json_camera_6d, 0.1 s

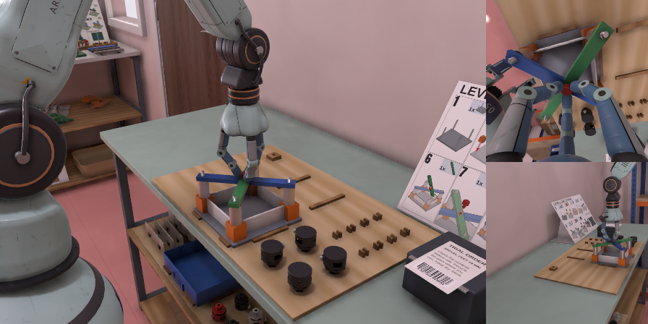R 5 18 902, 2 90 43, 98 7 -19, 14, tips 0 -15 146, 12 7 148, -13 8 148. Base. Camera 517, -3 -91 -42
{"arm": {"position": [0.005, 0.018, 0.902], "rotation": [0.206, -0.428, 0.880, 0.978, 0.071, -0.195], "gripper": 0.014, "thumb": [0.000, -0.015, 0.146], "index": [0.012, 0.007, 0.148], "middle": [-0.013, 0.008, 0.148]}, "base": [0.000, 0.000, 0.000]}

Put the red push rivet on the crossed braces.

{"arm": {"position": [0.004, 0.012, 0.900], "rotation": [0.206, -0.428, 0.880, 0.978, 0.071, -0.195], "gripper": 0.019, "thumb": [0.000, -0.019, 0.146], "index": [0.015, 0.009, 0.148], "middle": [-0.017, 0.010, 0.148]}, "base": [0.000, 0.000, 0.000]}
